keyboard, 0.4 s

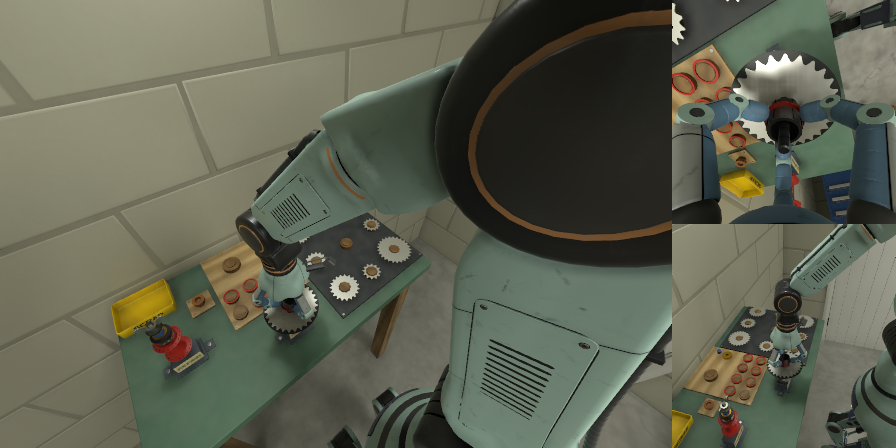R -100 524 274, -1 100 2, -27 2 -96, 35, tips 0 -25 133, 22 13 132, -23 12 132. Base. Camera 645, 0 71 70, 100 0 0

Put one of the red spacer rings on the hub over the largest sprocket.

> f12 x15 index 1 0 0 middle 1 1 0
